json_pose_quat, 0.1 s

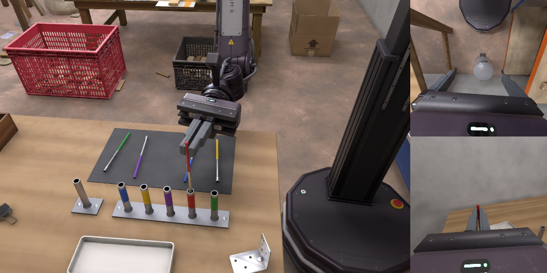R 468 -525 190, 98 -17 1, -17 -98 0, 5. L 443 -29 176, 0 0 -100, 0 100 0, 110. Camera 838 -421 558, -73 -15 -67, -19 98 -2
{"right": {"position": [0.468, -0.525, 0.190], "rotation": [0.063, 0.702, -0.060, 0.707], "gripper": 0.005}, "left": {"position": [0.443, -0.029, 0.176], "rotation": [0.001, 0.000, -1.000, -0.001], "gripper": 0.110}}

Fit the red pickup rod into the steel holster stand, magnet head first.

{"right": {"position": [0.468, -0.526, 0.168], "rotation": [0.063, 0.702, -0.061, 0.707], "gripper": 0.000}, "left": {"rotation": [0.000, 0.000, -1.000, 0.000]}}
